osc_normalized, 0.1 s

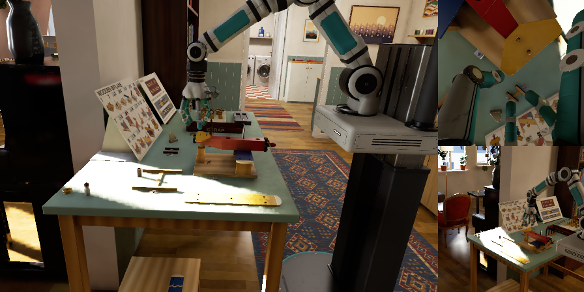R 624 -73 157, 1 0 -100, 99 -15 1, 45, tips 0 -29 147, 110 -35 132, 18 25 147, -18 25 147, -112 -36 130. Base. Camera 567 1034 455, -3 -94 -34, -100 2 4

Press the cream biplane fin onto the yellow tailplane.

[0.075, -0.137, -0.002, 0.003, 0.005, -0.082, 0.67, 0.000, 0.000, 0.000, 0.000, 0.000, 0.000, -0.013, -0.019, 0.001, 0.013, -0.023, 0.001, 0.000, 0.000, 0.000, 0.000, 0.000, 0.000]
